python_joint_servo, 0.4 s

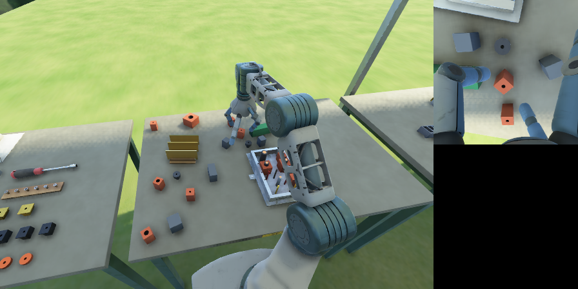R joints 52 -60 42 60 13 74 -59, 665 -97 80, 7 -5 -100, 58 81 0, 73, tips 0 -46 157, 124 0 139, 0 46 157, -124 0 138. Torso joints 529. Base. Camera 19 147 653, 69 -14 -71, -20 -98 0
arm.servo_j([0.908, -1.039, 0.730, 1.046, 0.224, 1.299, -1.034])
arm.gripper.move(0.073)
arm.move_thumb(0.000, -0.046, 0.157)
arm.move_index(0.124, 0.000, 0.139)
arm.move_middle(0.000, 0.046, 0.157)
arm.move_ring(-0.124, 0.000, 0.138)
torso.move(0.529)
base.move(0.000, 0.000, 0.000)

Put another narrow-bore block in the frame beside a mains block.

arm.servo_j([0.922, -1.051, 0.744, 1.059, 0.200, 1.269, -1.019])
arm.gripper.move(0.060)
arm.move_thumb(0.000, -0.037, 0.157)
arm.move_middle(0.000, 0.037, 0.157)
